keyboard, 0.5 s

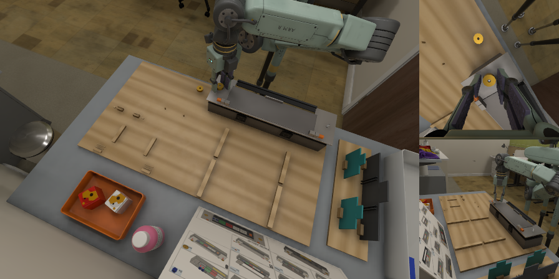R 54 514 446, 0 100 0, 84 0 54, 32. Base. Camera 624, 3 90 42, 100 -4 0

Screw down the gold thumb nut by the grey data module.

> q59
